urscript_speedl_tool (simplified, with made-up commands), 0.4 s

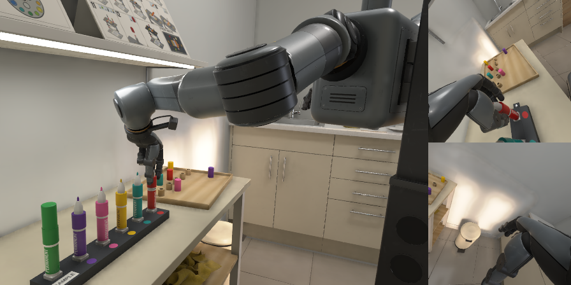R 445 76 1306, 0 100 0, -70 0 71, 96, tips 17 -13 122, 29 106 123, 6 107 125, -18 107 121. L -151 239 764, 0 100 -2, -5 -2 -100, 29, tips 17 -24 123, 26 -69 124, 6 -69 125, -13 -41 60. Base. Camera 358, 1 18 98, 100 -4 0

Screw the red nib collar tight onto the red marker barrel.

right: speedl(in_tool([0.000, 0.000, 0.000, 0.00, 0.00, 0.00]), a=5)
right: rq_move(0)
right: set_thumb([0.000, 0.000, 0.000])
right: set_index([0.000, 0.000, 0.000])
right: set_middle([0.000, 0.000, 0.000])
right: set_ring([0.000, 0.000, 0.000])
left: speedl(in_tool([0.000, -0.001, -0.001, -0.01, 0.01, -1.92]), a=5)
left: rq_move(179)
left: set_thumb([0.000, 0.000, 0.000])
left: set_index([0.000, 0.000, 0.000])
left: set_middle([0.000, 0.000, 0.000])
left: set_ring([0.001, 0.003, 0.011])
set_base([0.000, 0.000, 0.000])
